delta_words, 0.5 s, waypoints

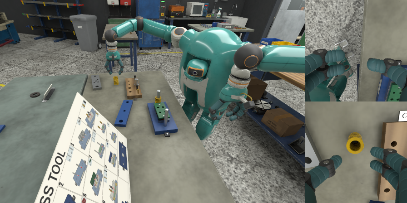R -242 455 995, 1 100 0, 98 -1 19, 44, tips 0 -31 145, 12 30 147, -12 30 146. L 277 377 442, 0 100 1, -98 0 -18, 30, tips 0 24 130, 12 -23 131, -12 -23 131. Base. Camera 553, 2 57 82, 100 -3 0

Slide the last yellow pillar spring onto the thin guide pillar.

R left 7 down 8 away 6 tipaway 1 tipleft 1 close 1t500500500i500500500m500500500 L right 0 tipaway 0t500500500i500500500m500499500 B500500500
